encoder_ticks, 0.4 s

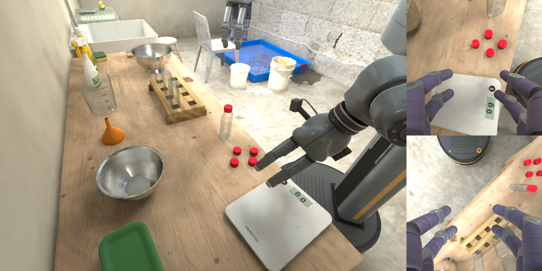R joints 89 14 -81 91 89 -98 -13, 609 101 271, 0 0 -100, 0 100 0, 80, tips 22 -54 176, 22 45 176, -22 45 176, -22 -45 176. L joints 47 125 -84 126 -84 29 -124, 384 481 102, 39 -5 -92, -51 -84 -17, 91, tips 22 59 177, 22 -51 176, -22 -51 176, -22 51 176. Torso joints 690. Camera 454 852 490, 25 -70 -67, -94 -35 2
3056,2206,1122,3088,3058,930,1904,80,22,-54,176,22,45,176,-22,45,176,-22,-45,176,2579,3469,1096,3486,1098,2373,633,91,22,59,177,22,-51,176,-22,-51,176,-22,51,176,690

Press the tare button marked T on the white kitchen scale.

3056,2205,1121,3086,3058,930,1903,52,22,-38,175,22,25,173,-22,25,173,-22,-25,173,2572,3460,1093,3480,1087,2366,643,100,22,60,176,22,-59,176,-22,-59,176,-22,59,176,690
